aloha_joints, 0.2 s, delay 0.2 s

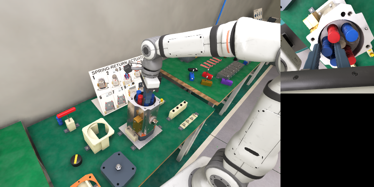R joints -11 -1 116 1 65 -59, 434 74 1015, -1 1 -100, 94 -34 -1, 28. Torso joints 393. Base. Camera 59 390 1451, 61 -46 -65, -54 -84 8
[-0.190, -0.013, 2.027, 0.009, 1.139, -1.034, 0.25, 0.393, 0.000, 0.000, 0.000]

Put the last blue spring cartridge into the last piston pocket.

[-0.270, 0.058, 1.856, 0.013, 1.219, -0.852, 0.34, 0.393, 0.000, 0.000, 0.000]
